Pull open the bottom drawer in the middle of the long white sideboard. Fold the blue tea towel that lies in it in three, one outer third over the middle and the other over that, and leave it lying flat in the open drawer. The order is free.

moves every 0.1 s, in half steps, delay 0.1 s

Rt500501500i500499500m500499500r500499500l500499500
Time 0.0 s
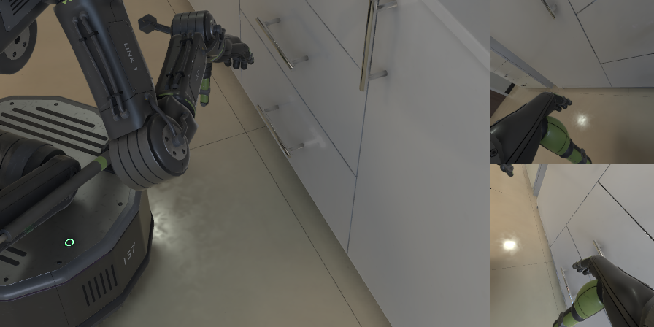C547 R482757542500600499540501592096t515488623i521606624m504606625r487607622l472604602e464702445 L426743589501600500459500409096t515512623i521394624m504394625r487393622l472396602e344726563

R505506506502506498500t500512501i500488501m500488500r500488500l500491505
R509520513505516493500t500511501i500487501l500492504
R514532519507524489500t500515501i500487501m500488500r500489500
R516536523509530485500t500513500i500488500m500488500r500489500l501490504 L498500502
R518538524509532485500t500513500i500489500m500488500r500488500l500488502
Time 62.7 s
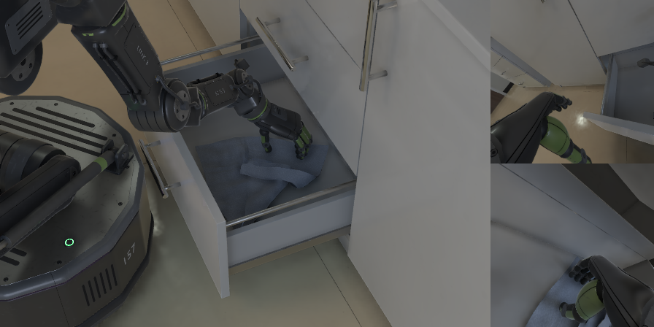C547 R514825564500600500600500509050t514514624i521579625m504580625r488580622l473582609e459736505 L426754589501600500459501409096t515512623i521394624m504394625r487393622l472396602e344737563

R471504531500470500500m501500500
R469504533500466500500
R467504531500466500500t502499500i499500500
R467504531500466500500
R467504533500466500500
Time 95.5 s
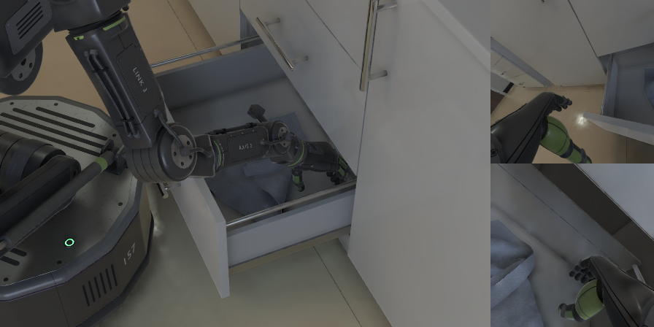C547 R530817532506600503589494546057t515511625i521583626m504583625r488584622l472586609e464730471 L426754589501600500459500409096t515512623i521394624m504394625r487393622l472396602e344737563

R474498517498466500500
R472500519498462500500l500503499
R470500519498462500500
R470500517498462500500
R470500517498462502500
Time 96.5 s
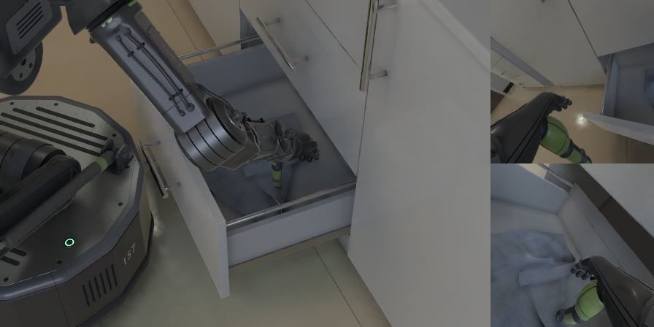C547 R516817541503600502542497591074t515502625i521591626m504591625r488592622l472593608e487714470 L426754589501600500459501409096t515512623i521394624m504394625r487393622l472396602e344737563

R470500519498462502500
R472500519498462502500
R472500517498462500500
R470500517498462500500
R468500517496462502500
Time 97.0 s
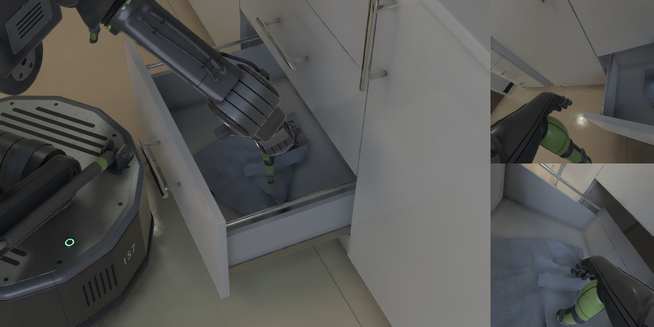C547 R507817546502600502504498600074t515502625i521592626m504591625r488592622l472593608e498707482 L426754589501600500459501409096t515512623i521394624m504394625r487393622l472396602e344737563

R472500517496462502500
R473500515498466500500
R475500513498472500500
R484500506498482500500
hold
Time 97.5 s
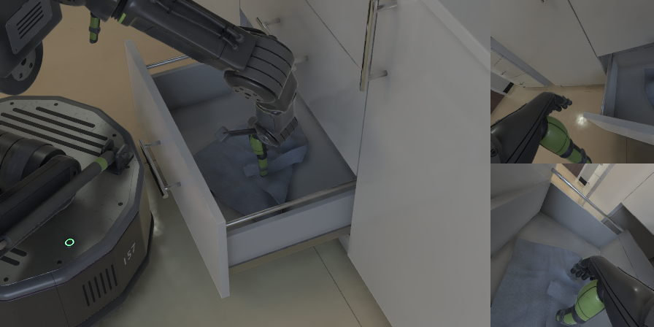C547 R501817550501600500477500597074t515502625i521592626m504591625r488592622l472593608e502703493 L426754589501600500459500409096t515512623i521394624m504394625r487393622l472396602e344737563

hold
hold
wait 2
R502516504t500499500i500501500m500502500r500501500l500502499
R507532505498500502500
R504536504
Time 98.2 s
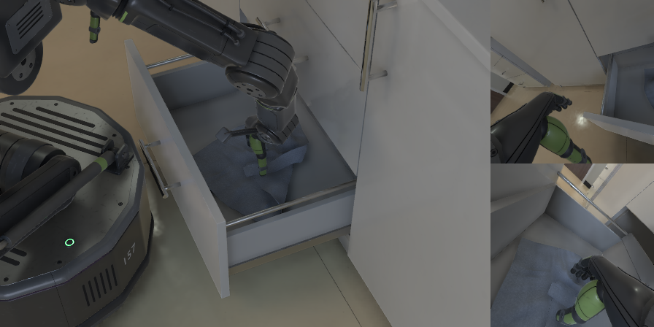C547 R501820550500600500477500597075t515501625i521592626m504592625r488592622l472593608e500706496 L426754589501600500459500409096t515512623i521394624m504394625r487393622l472396602e344737563

R504528504500502500500
R500516500
Ri500501500r500497500l500499500
Rt500505500i500498500m500498500r500495500l500498501
Rt500510501i500496500m500497500
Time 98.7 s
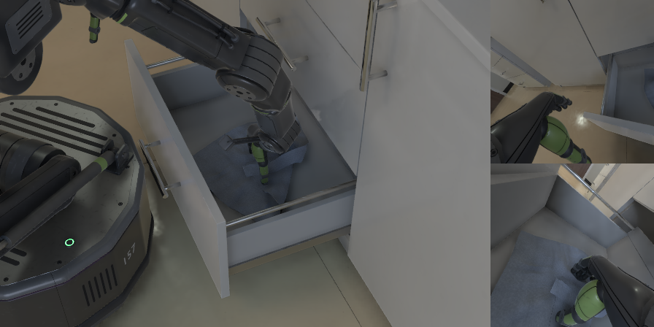C547 R502825551500600500477500597077t515500625i521592626m504593625r488590622l473589609e498710498 L426754589501600500459500409096t515512623i521394624m504394625r487393622l472396602e344737563

Ri500495500
R494502503500510500500t500508500m500497500r500498500l500499500
R489502507500520500500t500504500i500499500r500498500l500498500
R483502510500528500500t501502500r500497500l500498500
R481502512500532500500i500499500m500498500r500496500l500497500
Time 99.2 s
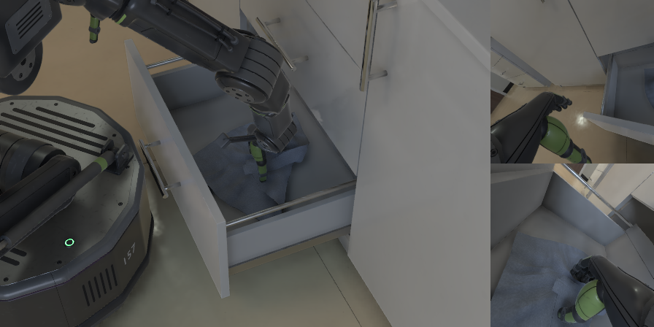C547 R501825552500600499487501599067t514507625i521588626m504589625r488587622l473588609e497711495 L426754589501600500459500409096t515512623i521394624m504394625r487393622l472396602e344737563

R481502510500530500500
R485502508500524500500t501500500i501500500
R492502503500514500500i500501500
hold
hold
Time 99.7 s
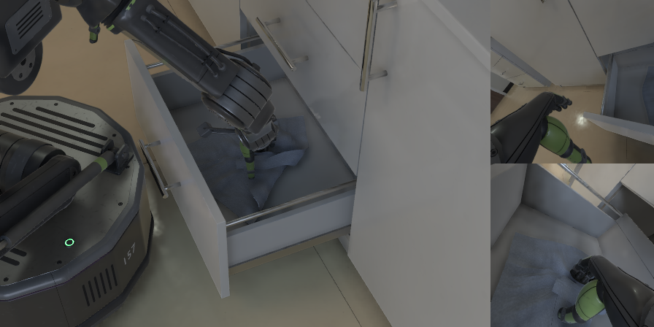C547 R498825554500600499507501600066t513506625i521587626m504587625r488583622l473585609e492715488 L426754589501600500459500409096t515512623i521394624m504394625r487393622l472396602e344737563

R496486498t502500500
R492470499500498502500
R484470500503492508500t501495500i500505500m500506501r500510500l499507499
R472480497502484516500m500506500l499510498
R474492497502486516500l500508498
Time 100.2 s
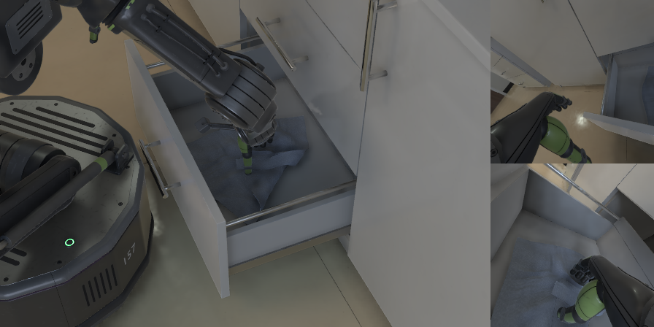C547 R494820553494600500501500600074t515502625i521592626m504591626r488590622l472591608e497710488 L426754589501600500459501409096t515512623i521394624m504394625r487393622l472396602e344737563

R488496497r500503499
hold
hold
R492498501500494504500
R486496499499490508500
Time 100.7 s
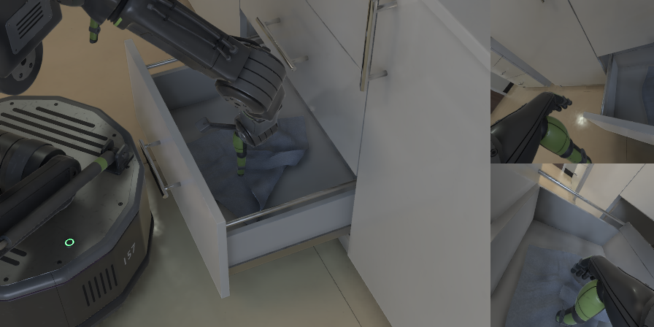C547 R491820553489599500497499600077t515501625i521593626m504593625r488593621l472594607e499708491 L426754589501600500459500409096t515512623i521394624m504394625r487393622l472396602e344737563

hold
R498498498498498502500
hold
hold
hold
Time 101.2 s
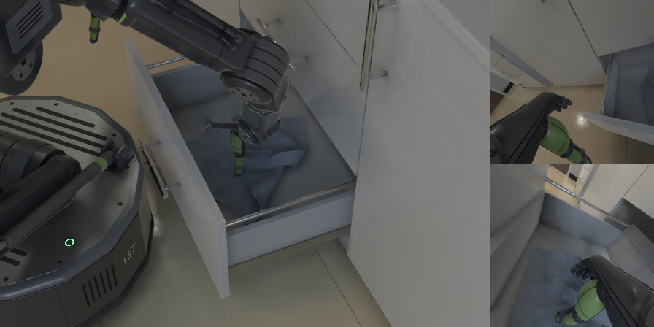C547 R490819553486599499494500600077t515501625i521593626m504593625r488593621l472594607e500706494 L426754589501600500459500409096t515512623i521394624m504394625r487393622l472396602e344737563

Rt500499500i500502500m500494499r500499500
Rt500495500i498506500m500474491r500483497l501492502
Rt500490499i496510499m501459474r501456480l503468500
Rt500489498i495510498m502460460r502452460l507446479
Rm502476460r502466450l505454456
Rt500496499i498503499r501487468l503477456
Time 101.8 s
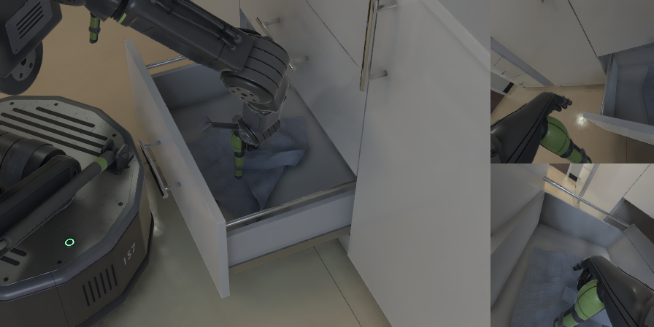C547 R490819553486599499494500600071t515489623i516605624m506545581r490541576l479537578e500706494 L426754589501600500459500409096t515512623i521394624m504394625r487393622l472396602e344737563

Rr501498487l500497472
Rm500500496r501500498l500502493
Rt500510502i500494502m500500498r500501496l500501496
Rt500517502i500488502
Ri500488501r500500497
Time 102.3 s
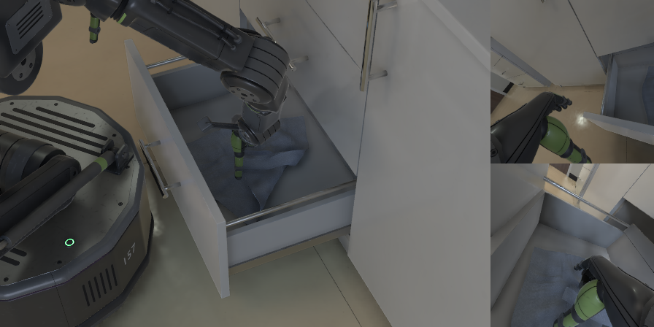C547 R490819553486599499494500600055t515500625i515597626m506544574r490540567l478539560e500707494 L426754589501600500459500409096t515512623i521394624m504394625r487393622l472396602e344737563

Rt500511500i500489500
Rt500508499i500490499
Rt500510499i500488500
Rt500512500i500488500
Rt500511500i500487500
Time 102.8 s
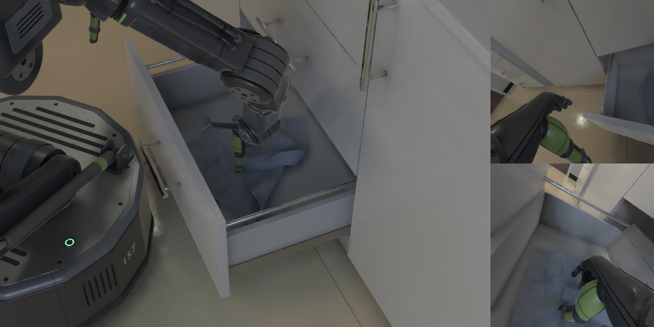C547 R490819553486599499494500600031t515515624i515579625m506544574r490540566l478539560e500707494 L426754589501600500459500409096t515512623i521394624m504394625r487393622l472396602e344737563

Rt500502500i500496500r500500499
Rt501513498i501486498m500500498r500500497l501501498
Rt500502500i500497500m501500500r500500499l501500500
Rt500502500m500500501r500500501
Rt500507499i500492499m501500500r500500501l500500499
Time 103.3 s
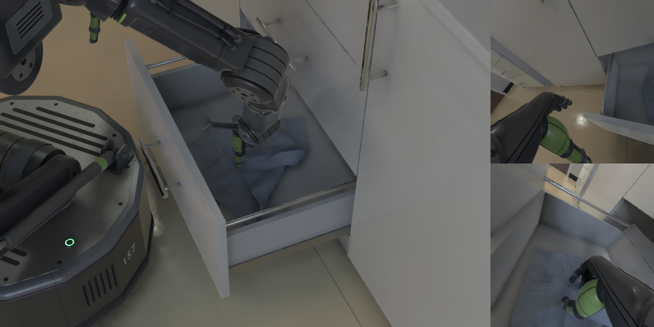C547 R490819553486599499494500600020t515522624i516571625m506543574r490540566l479539560e500707494 L426754589501600500459500409096t515512623i521394624m504394625r487393622l472396602e344737563

Rt500499500i499501500m500500501r500500501l500500501
Rl500500501
Rl500500501
hold
hold
hold
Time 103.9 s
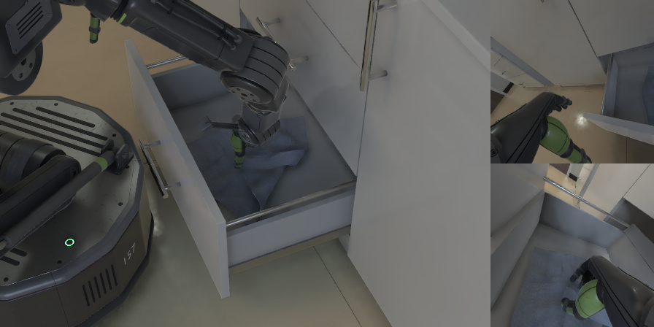C547 R490819553486599499494500600020t515522624i515571625m507544575r490540566l479539560e500707494 L426754589501600500459500409096t515512623i521394624m504394625r487393622l472396602e344737563

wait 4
R500502500
R500508500498502496500
R500510500
R500510500498500496500
R502508500497500494500
R502510500497502494500
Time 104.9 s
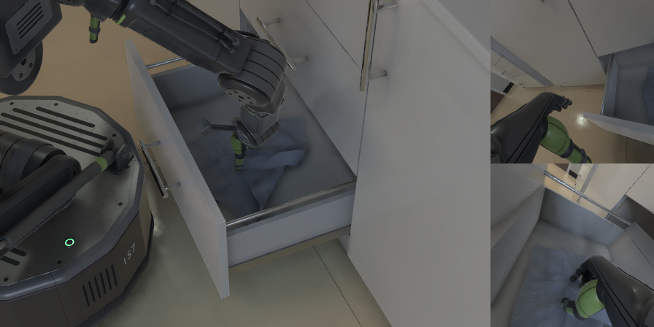C547 R491822552489599497495502600020t515522624i515571625m507544575r490540566l479539560e498709494 L426754589501600500459500409096t515512623i521394624m504394625r487393622l472396602e344737563

R500510500498502496500
R500510500498500496500
R502504500500500496500
hold
hold
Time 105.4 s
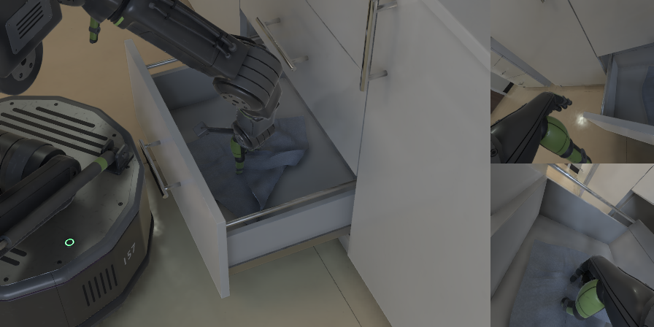C547 R491824552493600496496504600020t515522624i515571625m507544575r490540566l479539560e497711493 L426754589501600500459500409096t515512623i521394624m504394625r487393622l472396602e344737563

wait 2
R498498500t500505500i500496500
R498498498
Ri500496500
Rt500503500i500496500
Rt500503500i500496500
